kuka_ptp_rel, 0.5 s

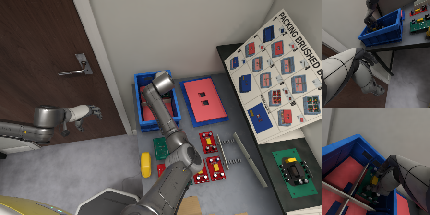R joints 41 23 -44 72 24 -53 22, 777 -152 884, 9 -10 -99, 92 39 4, 14, tips 15 30 134, 17 72 135, 7 49 69, -11 46 61. L joints 33 53 -76 127 11 -58 66, 478 123 900, -3 -5 -100, -88 47 0, 81, tips 11 -3 134, 25 -99 135, 7 -100 135, -12 -100 131. Torso joints 855. Base. Camera 187 -297 1766, 47 12 -88, 25 -97 0

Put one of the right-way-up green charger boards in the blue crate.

R: PTP_REL {A1 -0.55, A2 -2.04, A3 -0.68, A4 -5.46, A5 -1.09, A6 4.63, A7 -0.57}
R: GRIP(15.1)
R: SET_thumb({thumb_x 0.1, thumb_y -9.7, thumb_z 1.8})
R: SET_index({index_x -1.1, index_y 8.7, index_z 1.7})
L: GRIP(81.0)
